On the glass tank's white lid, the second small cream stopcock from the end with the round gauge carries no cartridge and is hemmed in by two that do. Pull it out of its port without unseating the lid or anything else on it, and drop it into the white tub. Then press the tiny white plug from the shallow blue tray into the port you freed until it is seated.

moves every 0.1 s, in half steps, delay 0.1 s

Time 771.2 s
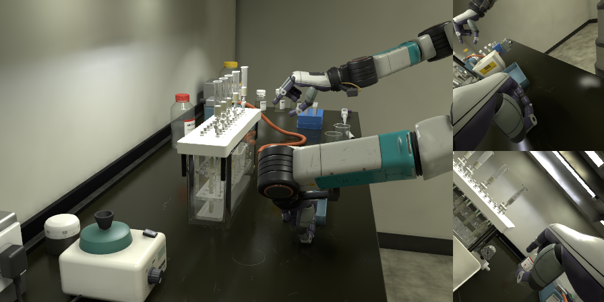C517 R545566567442580515419442501020t515520622i515575623m506536587r491531578l482532570e660525605 L547611464517598506469511405000t518461604i520447602m507466579r492470571l483469563e601542420

Lt500499499i500501500
L502500500t500501500i500499500r500500501
Lr500500501
R502498498 Lt500501500r500500499
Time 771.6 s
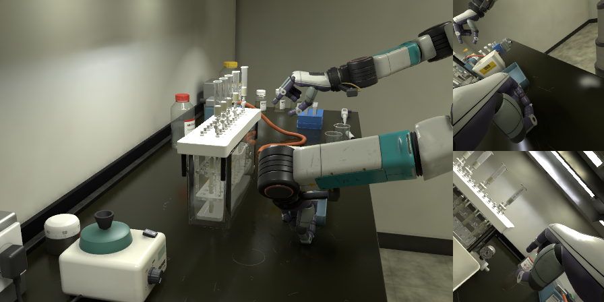C517 R545566568442580514419441501020t515520622i515575623m506536587r491531578l482532570e660525605 L548611464517598506469511405000t518462604i520446602m507466579r492470571l483469563e601542420

Lt500502500i500498501r500500499
Lt500503500i499497501
R502498500 L502498500t500506500i498492502m500499503r500499502l500500502
Lm500499505r500499503
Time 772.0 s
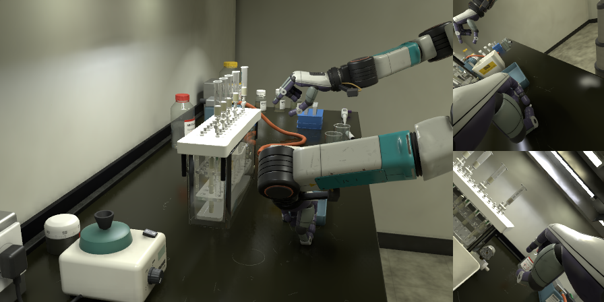C517 R545566568442580515419441501020t515520622i515575623m506536587r491531578l482532570e661525605 L548611464517598506469511406000t518464604i519444603m507466579r492470571l483469563e601542420

Lt500502500i499495501r499499503l499499504
L498500498m499499503r499499503l499499504
Lm499499503r499499503
Lm500499503l500499502
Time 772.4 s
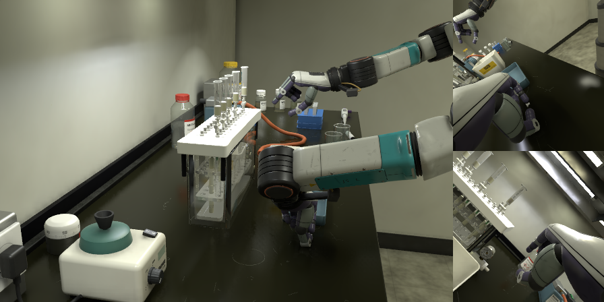C517 R544566567442580514419441501020t515520622i515575623m506536587r491531578l482532570e660525605 L547611464517598506469511405002t518468604i518437604m506465584r491469576l482468568e601542420

Lm500499502l501499502
Lr500500501
L502496500
L502492500l500500501
